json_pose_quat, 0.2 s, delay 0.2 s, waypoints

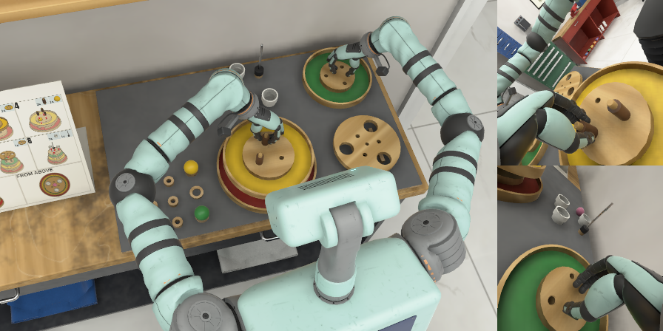R 661 -352 54, -1 -2 -100, 65 76 -3, 24, tips 12 21 105, 17 57 105, 3 58 105. L 512 -64 109, -1 0 -100, 39 92 -1, 11, tips 13 -27 104, 20 -51 105, 6 -52 105. Base. Camera -42 256 1226, 40 -20 -89, -36 -93 5
{"right": {"position": [0.661, -0.352, 0.054], "rotation": [0.003, -0.348, -0.937, 0.012], "gripper": 0.024, "thumb": [0.012, 0.021, 0.105], "index": [0.017, 0.057, 0.105], "middle": [0.003, 0.058, 0.105]}, "left": {"position": [0.512, -0.064, 0.109], "rotation": [0.004, -0.199, -0.980, 0.003], "gripper": 0.011, "thumb": [0.013, -0.027, 0.104], "index": [0.020, -0.051, 0.105], "middle": [0.006, -0.052, 0.105]}, "base": [0.000, 0.000, 0.000]}

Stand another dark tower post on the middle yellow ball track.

{"right": {"position": [0.661, -0.351, 0.054], "rotation": [0.003, -0.346, -0.938, 0.011], "gripper": 0.023}, "left": {"position": [0.512, -0.064, 0.113], "rotation": [0.000, -0.200, -0.980, 0.000], "gripper": 0.015, "thumb": [0.013, -0.025, 0.105], "index": [0.020, -0.053, 0.106], "middle": [0.006, -0.054, 0.105]}}
